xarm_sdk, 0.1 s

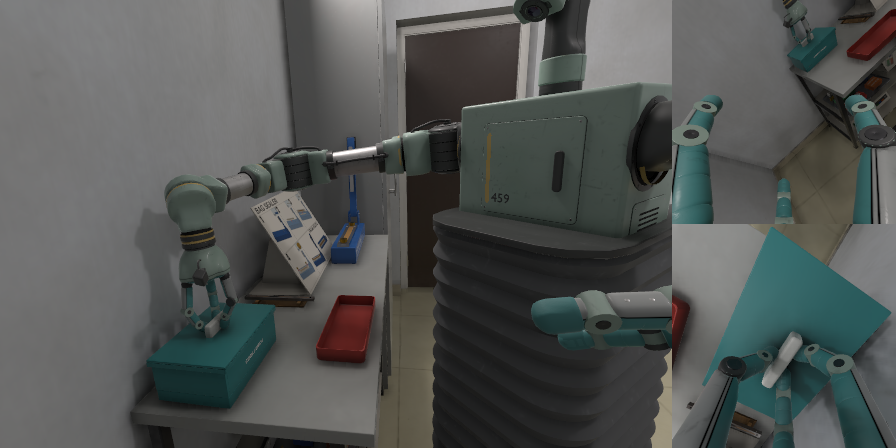R 580 -311 955, -3 8 -100, 75 -66 -8, 20, tips 0 -16 149, 17 9 148, -17 9 147. L 428 250 1112, 53 -73 -43, -83 -55 -10, 142, tips 0 82 147, 71 -41 147, -71 -41 147. Base. Camera 656 328 1279, -48 -85 -24, -86 50 -6
right.set_servo_cartesian([579.7, -311.3, 955.4, -175.5, -2.3, 48.5])
right.set_gripper_position(120)
right.move_thumb(0.0, -15.7, 149.5)
right.move_index(16.6, 9.4, 147.6)
right.move_middle(-17.1, 9.1, 147.4)
left.set_servo_cartesian([427.8, 250.2, 1112.0, -166.4, -64.0, -69.0])
left.set_gripper_position(850)
left.move_thumb(0.0, 82.0, 146.6)
left.move_index(71.1, -41.0, 146.5)
left.move_middle(-71.1, -41.0, 146.5)
base.move(0.0, 0.0, 0.0)

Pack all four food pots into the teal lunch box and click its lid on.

right.set_servo_cartesian([580.0, -311.2, 957.0, -175.6, -2.4, 48.5])
right.set_gripper_position(123)
right.move_thumb(0.0, -16.7, 149.5)
right.move_index(17.6, 9.4, 147.6)
right.move_middle(-18.1, 9.1, 147.3)
left.set_servo_cartesian([427.4, 250.4, 1112.1, -166.4, -64.1, -69.0])
base.move(0.0, 0.1, 0.0)
